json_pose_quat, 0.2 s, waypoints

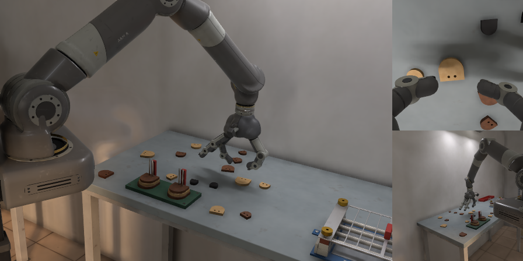R 680 26 65, -1 0 -100, -40 92 0, 51, tips 0 -38 160, 30 124 157, 0 36 162, -30 125 157. Base. Camera -145 -922 638, 53 77 -35, 83 -55 5
{"arm": {"position": [0.680, 0.026, 0.065], "rotation": [0.005, 0.204, -0.979, 0.001], "gripper": 0.051, "thumb": [0.000, -0.038, 0.160], "index": [0.030, 0.124, 0.157], "middle": [0.000, 0.036, 0.162], "ring": [-0.030, 0.125, 0.157]}, "base": [0.000, 0.000, 0.000]}

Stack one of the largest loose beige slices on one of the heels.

{"arm": {"position": [0.699, 0.024, 0.046], "rotation": [0.001, 0.276, -0.961, 0.000]}}
